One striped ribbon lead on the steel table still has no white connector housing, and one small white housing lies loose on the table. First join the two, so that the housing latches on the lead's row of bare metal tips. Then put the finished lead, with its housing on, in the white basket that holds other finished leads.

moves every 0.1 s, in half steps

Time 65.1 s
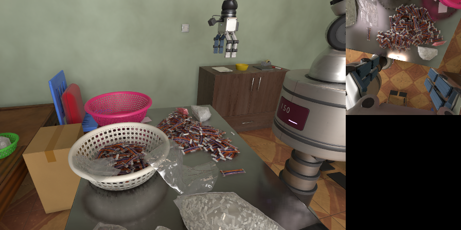C526 R560536486500600500481500598120e618426449

R500500500500500500494
R507514500500496500500
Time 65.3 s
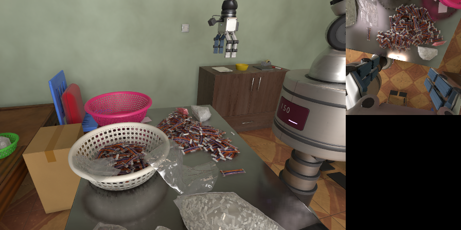C526 R560537486500600500481500598117e618426449

R519536498500488500483
R533566497500476500500
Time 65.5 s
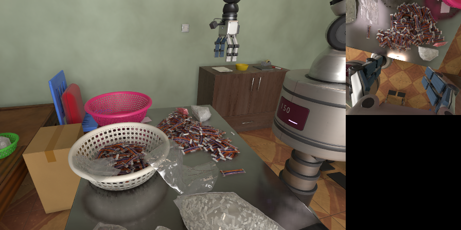C526 R562539485500600500478500597109e618427450

R543588497500462500481
R549604498500446500500
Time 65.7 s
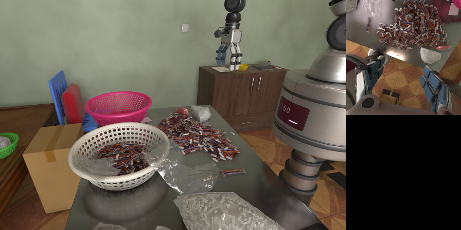C526 R567550485500600500462500592096e616428452

R549610498500434500479
R546610498500428500500
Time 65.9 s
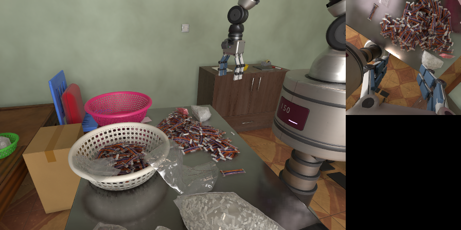C526 R572562485500600500441500581080e613430456

R540604497500424500483
R536598498500424500500
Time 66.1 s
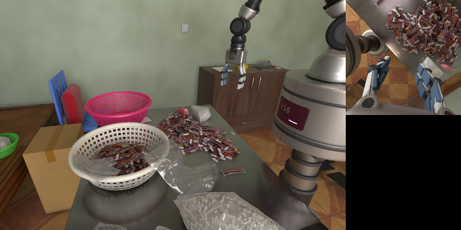C526 R575570485500600500426500567075e608435460

R532592499500424500482
R529592498500424500500
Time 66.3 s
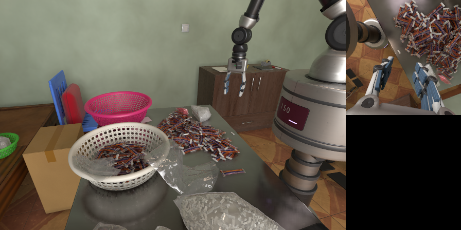C526 R579581485500600499408501540057e604439465

R526592498501424502493
R523598498501424502500
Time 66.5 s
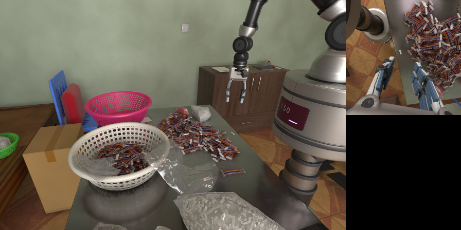C526 R581591484500600500401500515054e599446470

R522602499500424500500
R517608500500428500500
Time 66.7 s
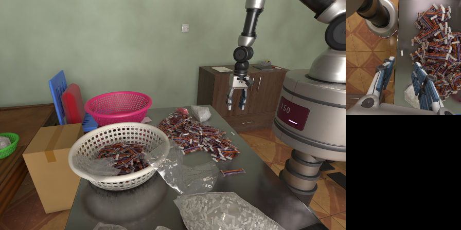C526 R583601484500600499401500489054e594454475

R514612499500438500500
R509600498501458502500
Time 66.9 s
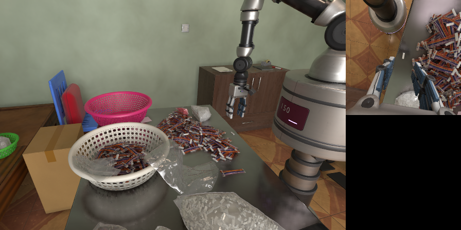C526 R585613484500600499405500469054e590464480

R504582499
R503552500
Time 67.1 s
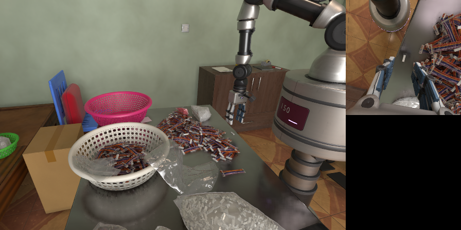C526 R585620484500600500406500465054e587472483

R502524499
hold
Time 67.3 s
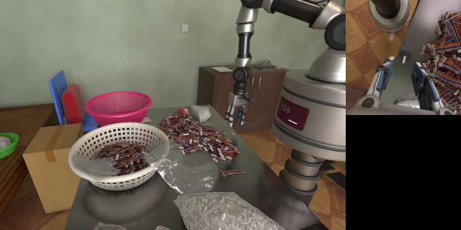C526 R585622484500600500406500465054e586476484

hold
hold
R500502500500500500481
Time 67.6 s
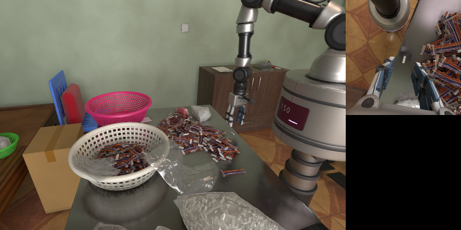C526 R585622484500600500406500465054e586475484

R497518500
R495534496500500500467
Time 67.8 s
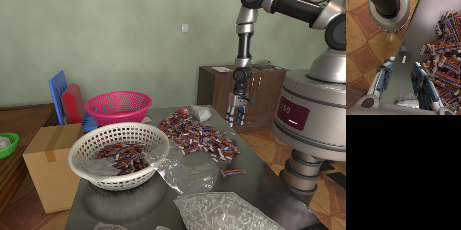C526 R585623484500600500406500465048e585477484

R496546495
R498546497
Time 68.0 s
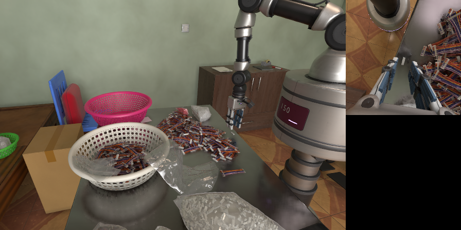C526 R584628484500600500406500465032e584481484

R500540497
R499530498
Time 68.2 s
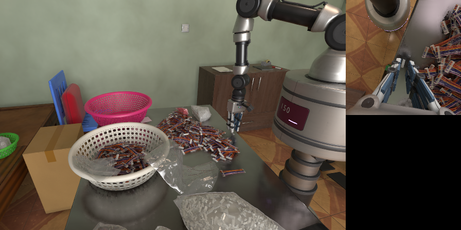C526 R584632483500600500406500465020e583485485

R500520500
R498510501
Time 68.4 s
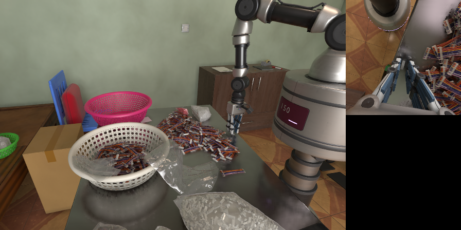C526 R584634483500600500406500465020e582488485

R500506500
R500506500
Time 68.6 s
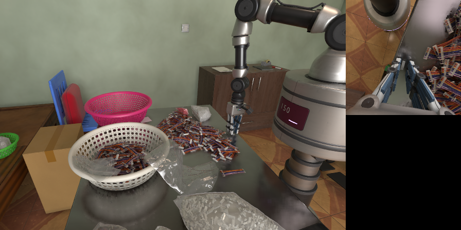C526 R584635483500600500406500465020e582488485

R500508500
R500508500
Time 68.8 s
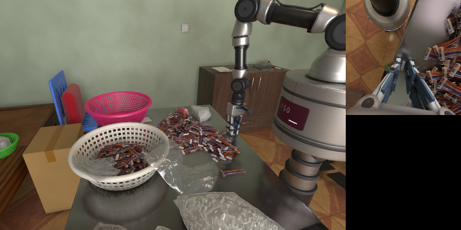C526 R584636483500600500406500465020e582489485

hold
hold
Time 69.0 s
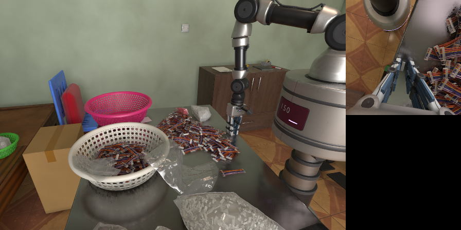C526 R584636483500600500406500465020e582490485

hold
R500502500
R500506500
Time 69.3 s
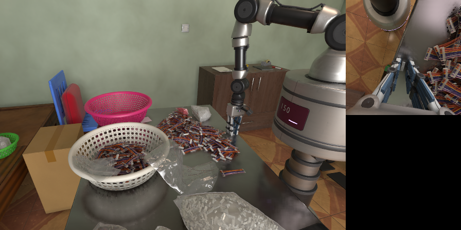C526 R584636483500600500406500465020e582490485

hold
hold
R500500500
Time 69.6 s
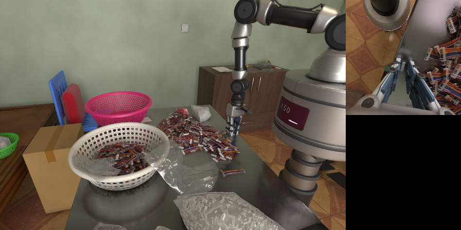C526 R584637483500600500406500465020e582490485

R500500500500500500490
R500498500500500500480
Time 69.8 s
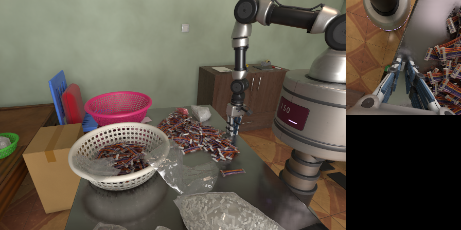C526 R584637483500600500406500465016e582490485

hold
hold
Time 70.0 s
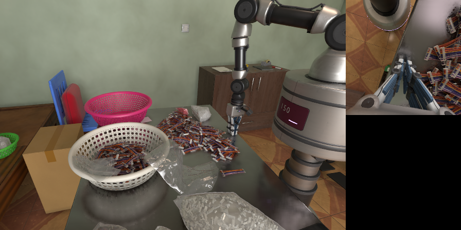C526 R584636483500600500406500465007e582490485

hold
hold
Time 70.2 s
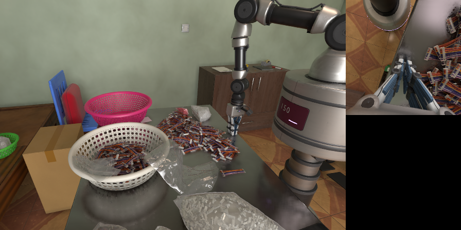C526 R584636483500600500406500465007e582490485

hold
hold
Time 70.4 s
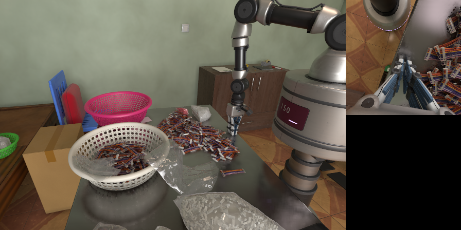C526 R584636483500600500406500465007e582490485

R500498500
R498488494500498500500
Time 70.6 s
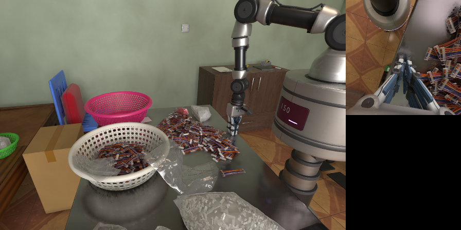C526 R584636483500600500406500465007e582490485

R496474485500496500500
R494466469500490500500
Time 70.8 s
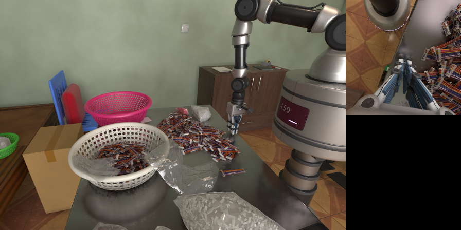C526 R584633481500600500407500464007e581488484

R494462452500482500500
R493464430500474500500
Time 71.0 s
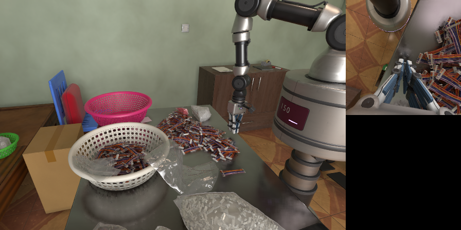C526 R583630478500600500409500459007e580484480

R492466413500466500500
R493472398500456500500
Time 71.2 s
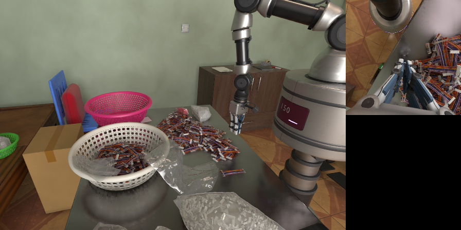C526 R582626467500600501416500446007e576481473

R493476388498450501500
R496482378497444500500
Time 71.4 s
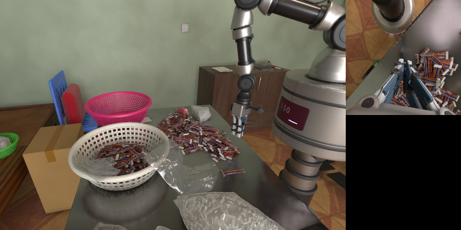C526 R582624455500600501427500432007e571479462

R499488376497442500500
R502492373500438500500
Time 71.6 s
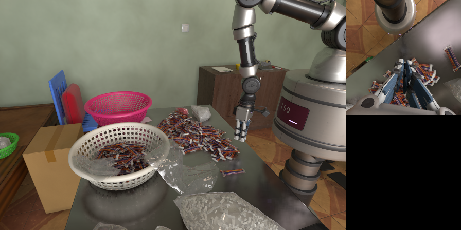C526 R582623443500600501442501419007e567478449

R505496374500438500500
R506502372497436500500
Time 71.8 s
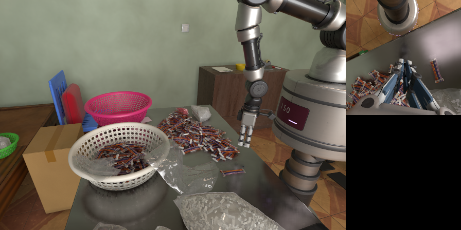C526 R582622431500600502461501408007e565477433

R508508374497436500500
R510512374497436500500
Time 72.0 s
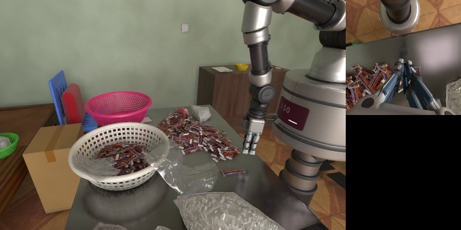C526 R583623418500600501482501402007e566478418

R512516376497438500500
R515522381497440500500
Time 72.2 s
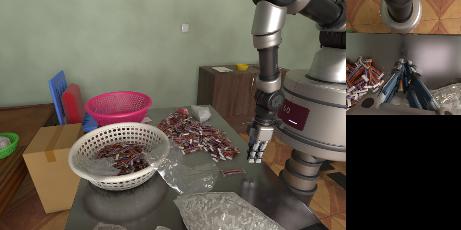C526 R584625406500600501503501400007e569479403

R517528387499444498500
R516530402499454498500
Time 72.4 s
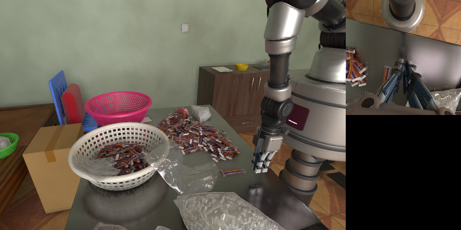C526 R586627397500600501518501402007e574481390

R514532416499462498500
R513534435497472500500
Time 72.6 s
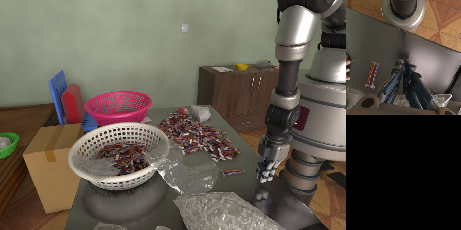C526 R588630387500600501534501406007e578484382

R510534450497480500500
R507530470498488501500
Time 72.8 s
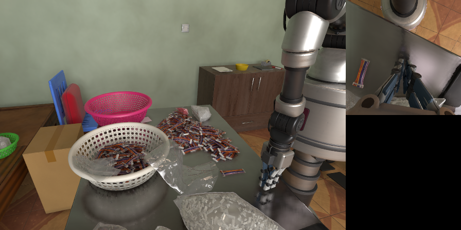C526 R589633383500600501538501407007e581487377

R502526483
R501516494500498500500
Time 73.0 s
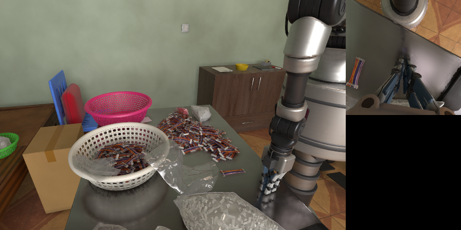C526 R589636381499600500540500409007e581490375

R499506498
hold
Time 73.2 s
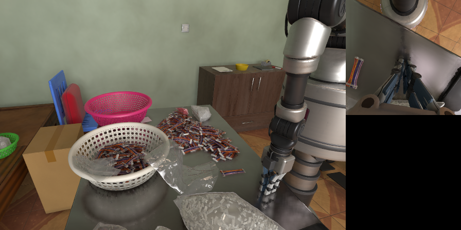C526 R589636381500600500541500409007e581491375

hold
R500502500500500500513
hold
